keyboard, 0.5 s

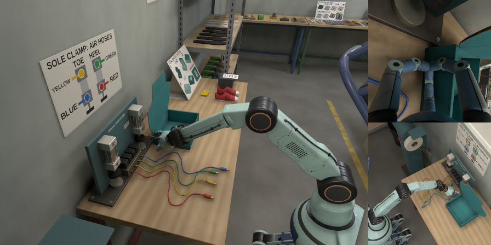R -114 774 982, -40 64 66, 53 -43 73, 0, tips 0 -8 133, 6 3 134, -7 2 134. Base. Camera 810, 0 55 83, 100 -1 0

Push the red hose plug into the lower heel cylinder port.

> d4 w25 thumb 0 2 -2 index -1 0 -2 middle 2 -1 -2
